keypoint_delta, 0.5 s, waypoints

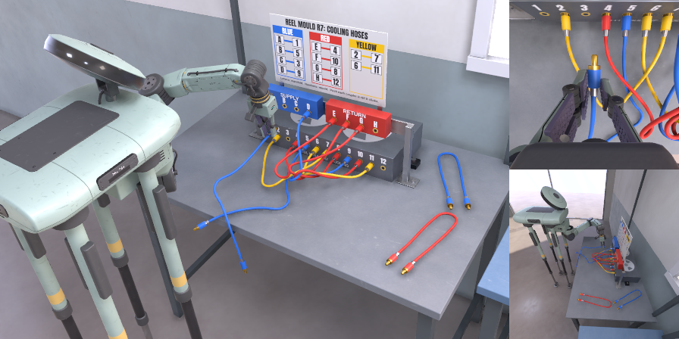R -62 1045 1601, 12 98 17, 81 0 -59, 16. Base. Camera 1210, -7 60 80, 99 11 0

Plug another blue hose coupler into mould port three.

R519595557515501491488501510 B500500500
